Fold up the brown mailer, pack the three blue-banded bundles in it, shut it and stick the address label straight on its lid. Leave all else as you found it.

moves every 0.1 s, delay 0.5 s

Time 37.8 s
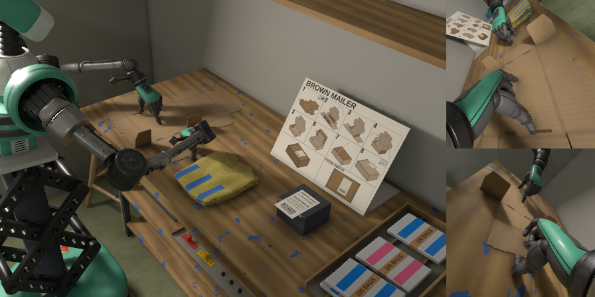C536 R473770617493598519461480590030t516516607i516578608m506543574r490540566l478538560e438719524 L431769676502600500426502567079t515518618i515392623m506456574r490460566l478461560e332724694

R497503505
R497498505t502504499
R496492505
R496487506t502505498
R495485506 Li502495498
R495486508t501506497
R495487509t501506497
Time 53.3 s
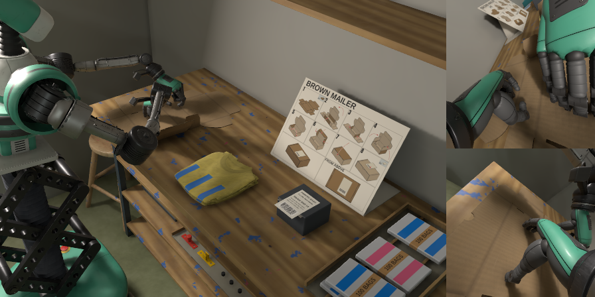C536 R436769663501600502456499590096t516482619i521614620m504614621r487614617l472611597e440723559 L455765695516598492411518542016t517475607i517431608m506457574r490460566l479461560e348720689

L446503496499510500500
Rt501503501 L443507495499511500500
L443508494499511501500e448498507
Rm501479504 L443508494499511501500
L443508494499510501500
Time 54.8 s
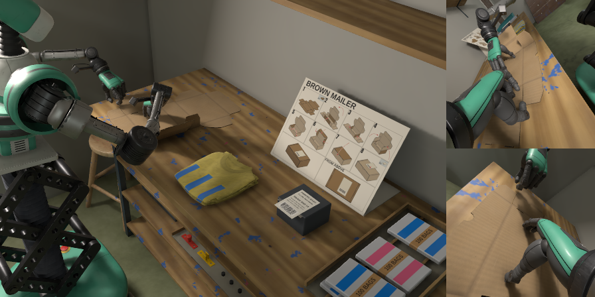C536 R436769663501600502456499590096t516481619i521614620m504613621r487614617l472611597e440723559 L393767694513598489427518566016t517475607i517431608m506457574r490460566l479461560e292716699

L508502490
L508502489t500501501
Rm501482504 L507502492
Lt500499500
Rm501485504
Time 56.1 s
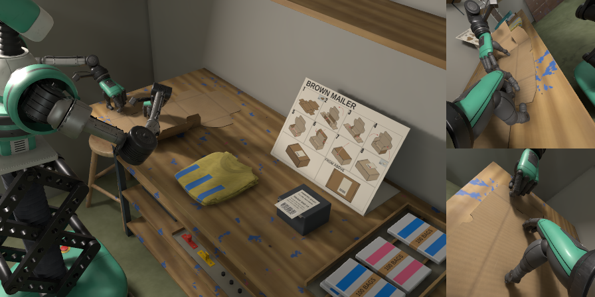C536 R436769663501600502456498590096t515480619i521614620m504611621r487614617l472611597e440723559 L395771690513599489427517566019t517478607i517431608m506457574r490460566l479461560e293719697

L505491496
Rt502501500m500489504 L505492496t501492497
L505491494
L507489493t501492497e503496504
Rm500490504 L509486490t501492498
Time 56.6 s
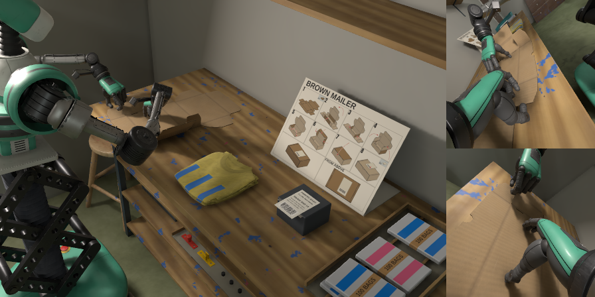C536 R437769663501600503456498590096t515481619i521614620m504612622r487614617l472611597e440723559 L395768690513599489427517566019t517478608i517431608m506457574r490460566l479461560e293718697

L511484486t501492498
L513485483
Rm500491504 L515488480
L517494478
Rt503500500 L518500477t499499502
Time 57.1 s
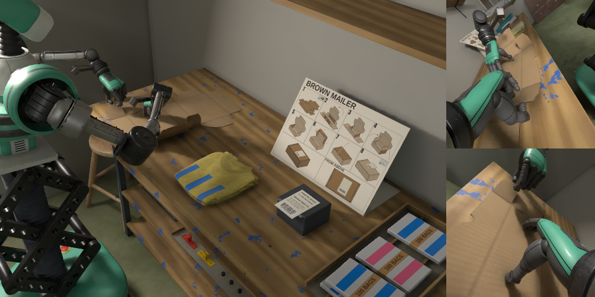C536 R437769663501600503456498590096t515481619i521614620m504612622r487614617l472611597e440723559 L396763689513599489427517566017t517476605i517431608m506457574r490460566l479461560e293716698

L518507476t499502503
L518513476t499505505
Rt503499500m500491503 L517517476t499507505
L516518478t499505503
L513520481t499504502
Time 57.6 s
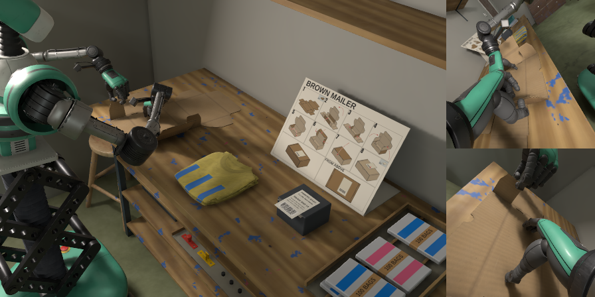C536 R437769662501600502456498590096t515482619i521614620m504613622r487614617l472611597e440724559 L402756679513598489427517566009t518468602i517431608m506457574r490460566l479461560e297717699

L510522486
Rm500492504 L505515494500503500500t501494499i501505500
L498497504502508502500
L491482513504511504500i500505500
Rt502499500m500493504 L487478520506511506500i500505500
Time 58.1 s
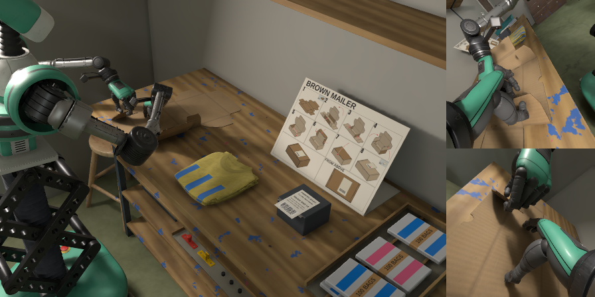C536 R437769662501600502456499590096t516481619i521614620m504613621r487614617l472611597e440724559 L409763667513598488427517566016t517475608i517431608m506457574r490460566l479461560e305723697

L485484523507509507500i500505500
L486492523506505505500t500499500i501505500
L488499521504503504500t500498500i501505500
L488502520503503503500t500496500i501505500
L491502517i500505500
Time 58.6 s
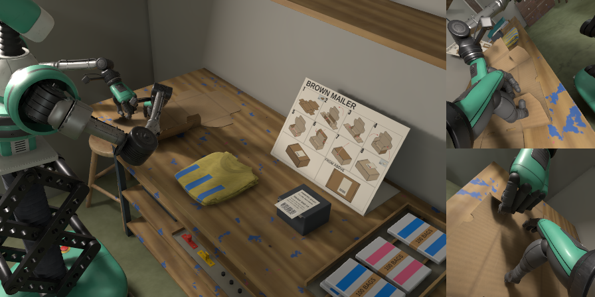C536 R437769662501600502456499590096t516481619i521614620m504613621r487614617l472611597e440724559 L408763668509599491434512574008t517470607i518436608m506457574r490460566l479461560e308724696

Rm500493504 L495502511501501501500t500496500i500505500
Lt500499499i500505499
Lt501498498i501503498m500500499r500500499l500500499
L501501501500500501500t501492494i502507494m500500497r500500497l500500497
L501501501t502486491i503512491
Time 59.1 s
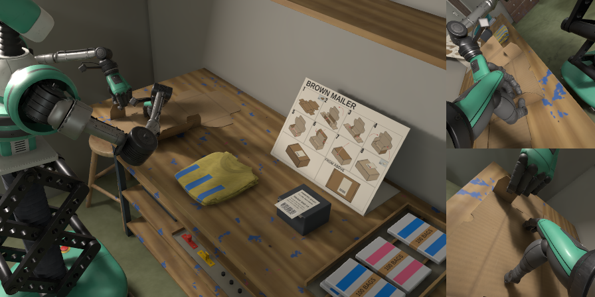C536 R437769662501600502456498590096t516480619i521614620m504613621r487614617l472611597e440724559 L401759678501600499440501580001t517466607i519444608m506457574r490460566l479461560e307719700

Lt502484490i502513490m500500497r500500497l501500497
Lt502484491i502515490m500500497r500500497l501499497
Rm499494504 L504499504t502483491m500500497
L512497509m500500497r500500497l500499498
L519496513t503484490m500500497r500499497l500500498
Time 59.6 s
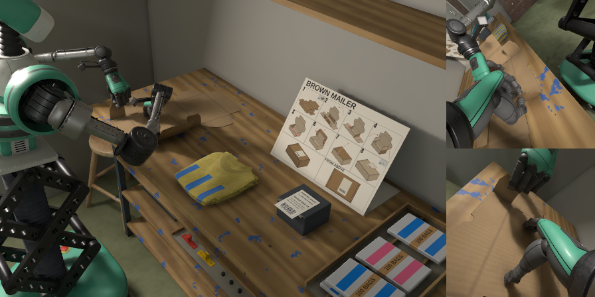C536 R437769662501600502456498590096t516480619i521614620m504613621r487614617l472611597e440724559 L400760680500600500440500580000t518464605i521449607m506456572r490460564l478461558e306718700

Rt501499500 L523498517
Rm500493503 L525502518i503516489m500500497r500499498l500499498
L526507519
Rt501500500m501493503 L525511517
L522516516m500499498r500499499l500499499
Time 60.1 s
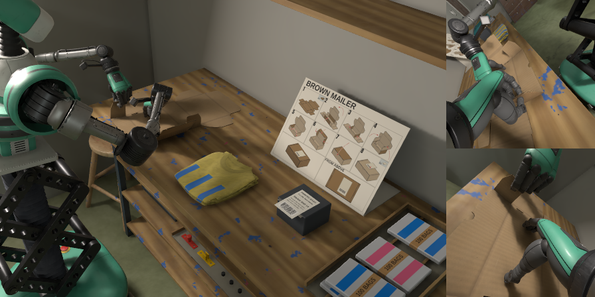C536 R437769662501600502456498590096t516480619i521614620m504614621r487614617l472611597e440724559 L402758680500600499440501580000t517463606i520448607m506456568r490460560l479460554e308718700

L519520514
L516524512
L512524509501500500500t500490495i502510494
L507518506t498498499i500502499m500501501
Rt500501500 L503511503t497501500i500499500
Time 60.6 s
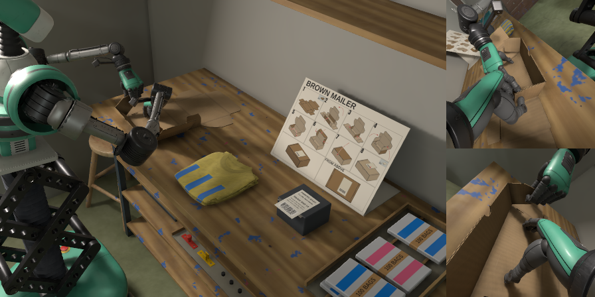C536 R437769662501600502456498590096t516480619i521614620m504614621r487614617l472611597e440724559 L413760687500600499440501580000t518463605i520449607m506456564r490459557l478459552e319720700

L500505501t498501500i500498500
L499497500t499502500i500497500
Rm500493504 L498479500t500503501i500495501m500500501r500501501l500501501e495491506
L497466499t499509501i499488501m500502503r500500503e495486509
L496459499t498513502i498484501m500500506r500501504l501502504
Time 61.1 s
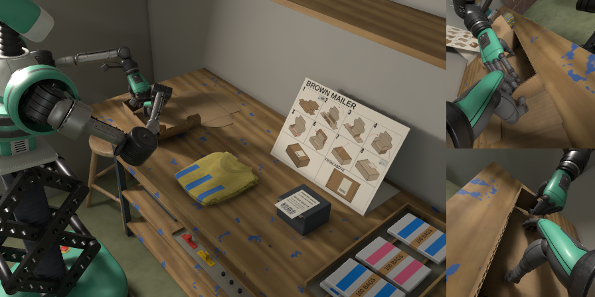C536 R437769662501600502456498590096t517480619i521614620m504614621r487614617l472611597e440724559 L418766691500600499440500580000t520464605i519449607m506456562r490458557l478458551e326721698

L495465505499500500500t496516502i497482500m500500506l501503504
L492478519497498498500t498511503i498485500m500499506r500501506l501501505
L489492533495497497500t499507501m500500505l500500504
Rm500492504 L486503544493496496500t499502499i499496500
L487505542493497496500l500500502
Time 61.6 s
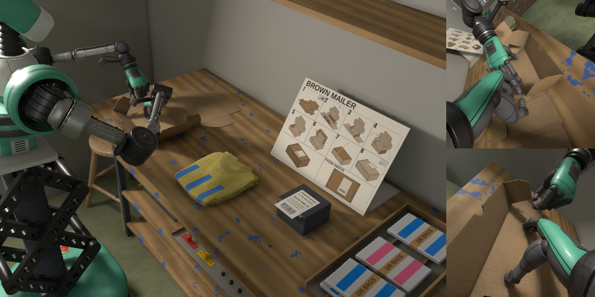C536 R437769662501600502457499590096t517480619i521614620m504614621r487614617l472611597e440723559 L417757690500600500440500580007t518470606i519439608m506457566r490459559l478459552e324719699

L492505526496498497500t500500499r500500501
hold
L502502502
hold
Rt500501501 L501502503
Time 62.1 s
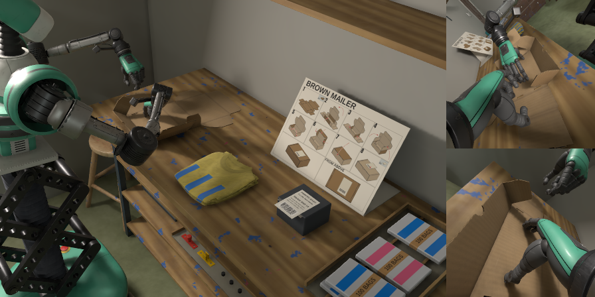C536 R437769662501600502457499590096t516480619i521614620m504614621r487614617l472611597e440723559 L411750703506600494437508577030t515484608i516422608m506457574r491460565l479461559e319715702

L497508514498499499500
L492516530496497497500
Rt500502500 L489527538494496496500
L490533537494496496500
L494527525
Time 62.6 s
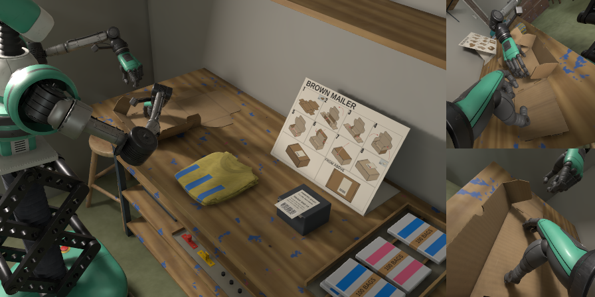C536 R437769662501600502456499590096t516480619i521614620m504614621r487614617l472611597e440723559 L410750707508599492437511577030t515484607i516422608m506457574r491460566l479461560e318715702

Rm500492505 L498513512499499499500
hold
L501501501
Rt499501501
L502506502
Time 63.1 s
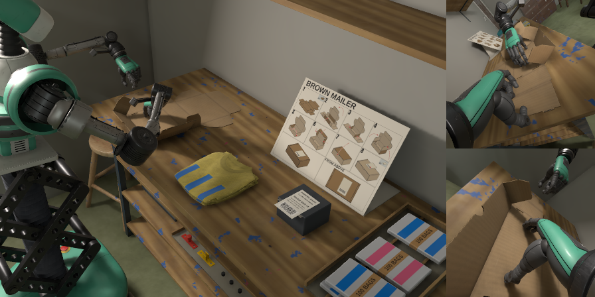C536 R437769662501600502457499590096t516480619i521614620m504614621r487614617l472611597e440723559 L406760720514598485434521572030t515484607i516421608m506457574r491460566l479461560e318717701

L503516502
Rm499492503 L504524501
L503525501
L502519501
L501511501
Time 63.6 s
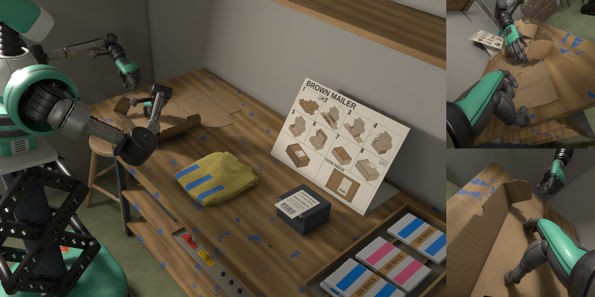C536 R437769662501600503457498590096t516480619i521614620m504614622r487614617l472611597e440723558 L405762721514598485434521572030t515484607i516421608m506457574r491460566l479461560e319717701

L502505500
L504504496
Rm500492503 L506504493
L507504492t501500500
L506503493
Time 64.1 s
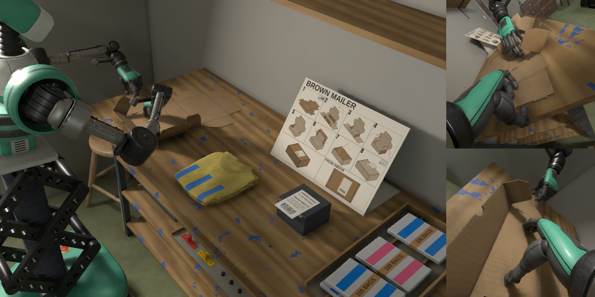C536 R437769662501600502456498590096t516480619i521614620m504614621r487614617l472611597e440723559 L406770721514598485434521572030t516484607i516421608m506457574r491460566l479461560e321720699

Rt500502501m501492504 L505504494499501500500
hold
Rt500503501m501493504
Lt502497499
Rm500493504 L504504497t502496499
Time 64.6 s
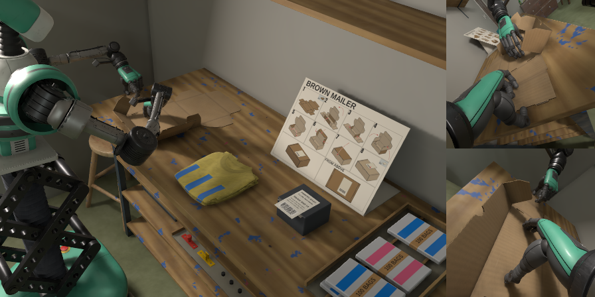C536 R437769662501600502456499590096t516480619i521614620m503613621r487614617l472611597e440723559 L407770720514598486433520572031t515486607i516421608m506457574r491460566l479461560e321720699

Rt500503501 L504500497
L503495496t502495498
Rm500493504 L504490496e496496503
L504488495t502494497
L506487494
Rm500494505 L507488492
Rt500503501 L507488491
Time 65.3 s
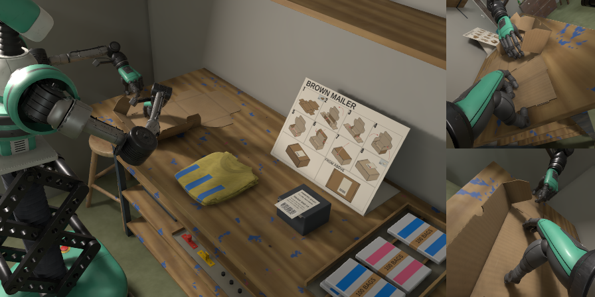C536 R437769662501600502457499590096t516480619i521614620m504613621r487614617l472611597e440723559 L408770719514598486434520572033t515487608i516421608m506457574r491460566l479461560e321720699

L507490490
Rt500503501 L508491490t502496498
L508492490
Rm500494503 L510491487
L511489486t502498499
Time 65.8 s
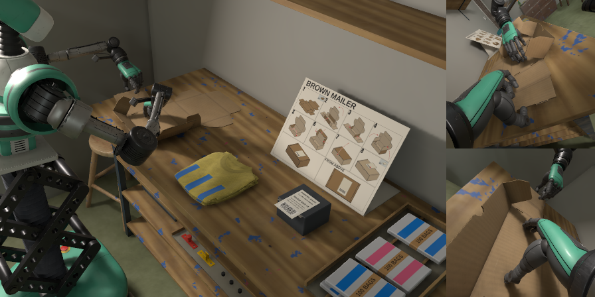C536 R437769662501600502457498590096t516480619i521614620m504613621r487614617l472611597e440723559 L408764719514598486434520572031t516485607i516421608m506457574r491460566l479461560e320718700

L505493495t502500499
L495499510t502501500
L488512522t499503501
L488525523t498503501
Rt500501500 L492536516t498503501
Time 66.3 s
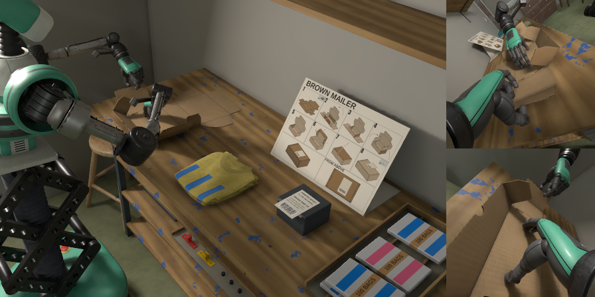C536 R437769662501600503457498590096t516481619i521614620m504614622r487614617l472611597e440723558 L410758715514598486434520572027t516482606i516421608m506457574r491460566l479461560e319717701

Rm499493503 L497538509
L504528496
Rt500501501m499492503 L511512485
L514494482
L512482485t500498500i500502500e496496503
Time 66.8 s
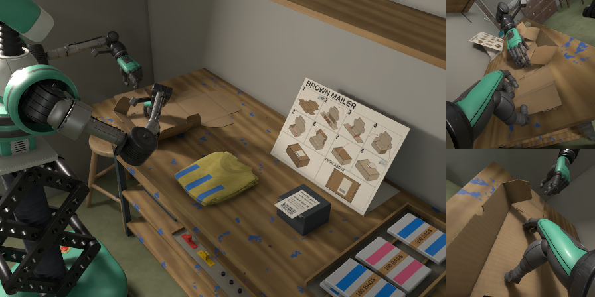C536 R437769662501600502457499590096t516481619i521614620m504614621r487614617l472611597e440723559 L408760719514598485434521572029t517483606i516421608m506457574r491460566l479461560e319717701

L510471488t501495499i501505500e495492506
Rm500493504 L509464488t500500499e495491506
L511462484t500501500i501505500e498492505
L513463481t500499500i500501500
L516468476t500492499i500505498m500500498r500500498l500500499
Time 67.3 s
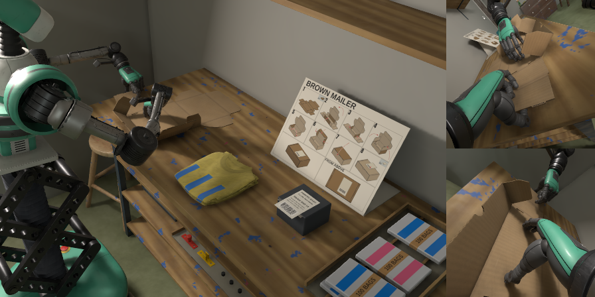C536 R437769662501600502456499590096t516480619i521614620m504614621r487614617l472611597e440723559 L409769716514598485434521572030t516485607i516421608m506457574r491460566l479461560e321721699

L520473472t501485496i501511495m500500497r500500497l500500497
L523479468t502480494i503516493m500500497l501500497
L524485466t502485496i502511496m500500497r500500497
L525494464t502484495i501507499m500500497r499500497l501499498
L524500467t501502501i498489506m500500502r499500502l500500502
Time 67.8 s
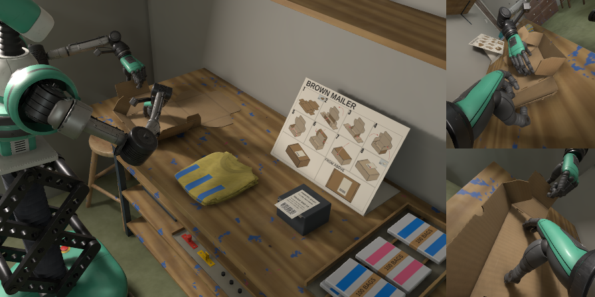C536 R437769662501600502456499590096t516480619i521614620m504614621r487614617l472611597e440724559 L414752708514598485434521572027t516484607i517427608m506457574r491460566l479461560e320717701

L511497487t500505500i497487506m500499504l500500502
L495490513t500502500i498492504m500500503
L483482533t500504500i499494501m500500503r500501503l500500502
Rt500502500 L481475538500500501500t498510501i499490500r500501502
Rm500493504 L489471537505500505500t497517508i498485508m500500501
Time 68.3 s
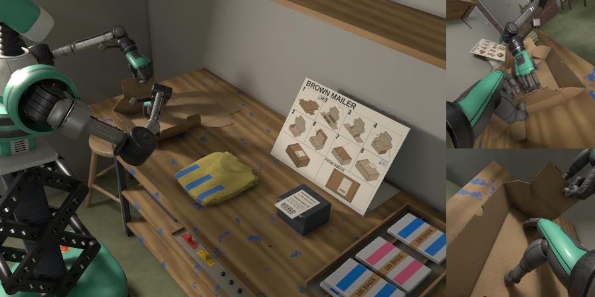C536 R437769662501600502456499590096t516480619i521614620m504614621r487614617l472611597e440724559 L424742692514598485435520573008t517473606i519443602m506457569r490458562l479460556e326717700

L500471533510500509500t498514513i498483516
Rm500493505 L505479523509500508500t500514515i499484515
Rt500501501 L504491511504500505500t501515510i500484508r500500499
Lt502516504i501489502
Rm500492504 Lt501511499i501490498
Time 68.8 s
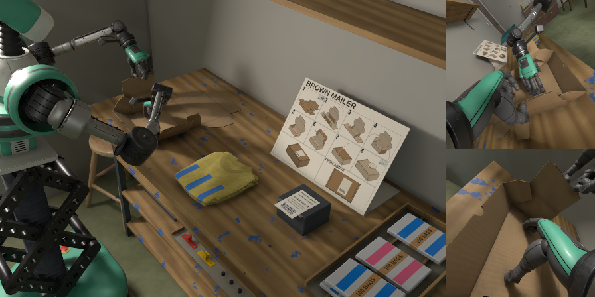C536 R437769662501600502456499590096t516480619i521614620m504614621r487614617l472611597e440724559 L422735696514598485434520572023t516480607i517428608m506456574r490459566l479461559e325714702

Rt500501500 Lt500506498
Rt500501500 Lt499503499i500497499
hold
L501502503
Rt500500501m499492503
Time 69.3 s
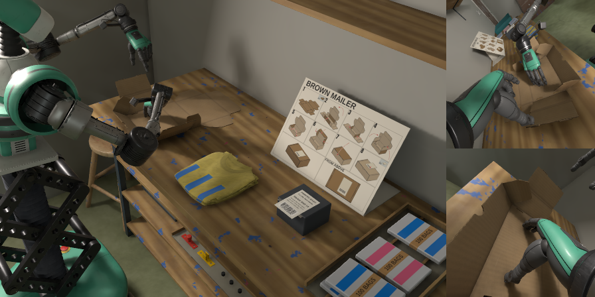C536 R437769662501600502456498590096t516481619i521614620m504614622r487614617l472611597e440724559 L421726705505600495433507574063t515506624i515399625m506456575r490460566l478461560e331706704

hold
hold
Rt500501500
hold
hold
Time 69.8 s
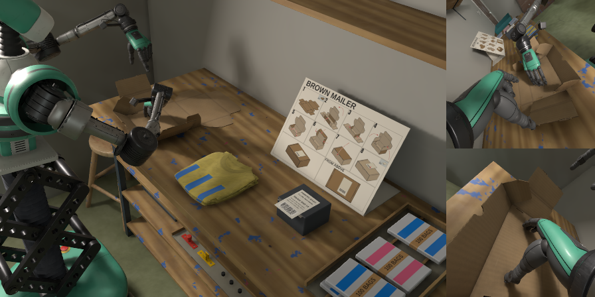C536 R437769662501600503457498590096t516480619i521614620m504614622r487614617l472611597e440724558 L421726706505600495433507574072t515513623i515395624m506456575r490460566l479461560e331706704

hold
hold
Rt500502500 Li500499500
Lt500504498i501494497m500498507r500500502
Lt500512494i503485492m498484527r499496520l501503508
Rm500493504 Lt499518489i504481488m498446540r497467546l498489534
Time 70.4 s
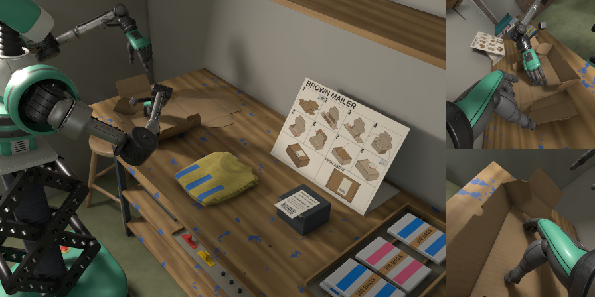C536 R437769662501600502456498590096t516480619i521614620m504614621r487614617l472611597e440724559 L421726706505600495433507574072t515513623i515395624m506456574r490460566l479461560e331706704

Lt500519486i504484488m498425526r497426541l494451543
Rt500501501 Lt499512489i503489490m500431504r499416515l490415514
Rt500500501 Lt500506494l492430492
Lr501477490l497466482
Lr500493496l500491491
L503502502t501496504i500503504m500504504r500504504l503503503
L508504502501499501500t500490508i500509508m500510508r500511509l503507507
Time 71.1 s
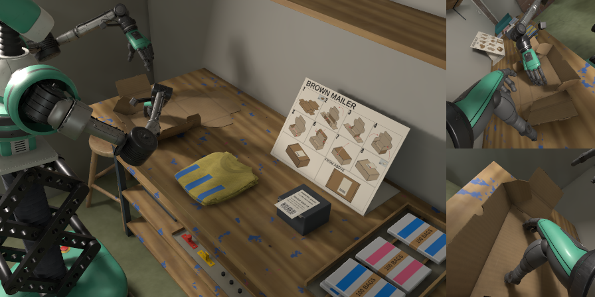C536 R437769662501600502456498590096t516480618i521614620m504614621r487614617l472611597e440724559 L421726706505600495433507574096t515531613i519376613m503408616r487428613l477449596e331706704

L512506502502499502500t500488509i500512510m500512510r500512510l502508508e508495499
Rt500501500 L514506502503498503500t500489507i500514510m500512509r500512509l500509508
L513506502t500493504i500513508m500512508r500513508l500510508
L513507502502499502500t500496502i500514507m500513506r500514506l500510507
L514507503502499502500t500496502i500513505m500513504r500514503l501509506
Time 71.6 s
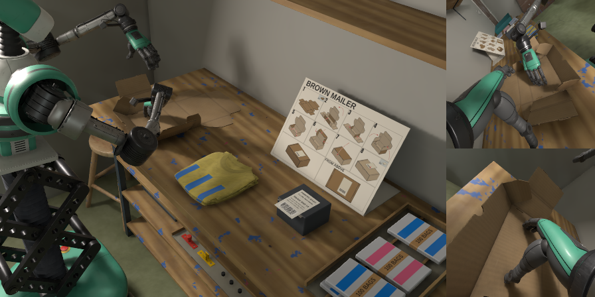C536 R437769662501600502456498590096t516480619i521614620m504614621r487614617l472611597e440724559 L421726706505600495433507574096t515536608i521371608m504371609r487371606l470379588e331706704

Rm500492504 L514506503503498503500t500495503i500510503m500512502r500512501l501509505
L514506502503498503500t500492505i500507502m500511501r500512500l500507504
L513506502503499502500t500493504i500509501m500512500r500511500l500509504
L514507502502499502500t500490503i500513500m500512500r500511500l500510503
L513507503502499502500t500488502m500512500r500512500l500510502
